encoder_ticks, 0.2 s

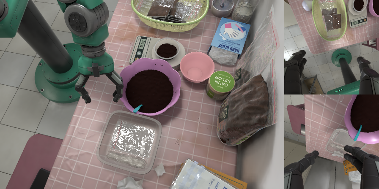R joints 37 12 -16 21 -3 16 -27, 586 -579 184, -3 -47 -88, 97 21 -14, 64, tips 0 -42 145, 12 39 145, -12 39 145. L joints -21 12 -1 12 1 32 82, 630 -21 364, 0 0 -100, -49 -87 0, 126, tips 0 75 145, 12 -74 147, -12 -74 147. Camera 767 -815 747, -10 40 -91, 99 6 -8
2474,2189,1863,2287,2016,2230,1737,64,0,-42,145,12,39,145,-12,39,145,1806,2186,2042,2186,2057,2408,2986,126,0,75,145,12,-74,147,-12,-74,147

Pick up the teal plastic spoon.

2492,2195,1814,2282,2037,2234,1864,70,0,-44,144,12,43,145,-12,43,145,1806,2186,2042,2186,2057,2408,2986,126,0,75,145,12,-74,147,-12,-74,147
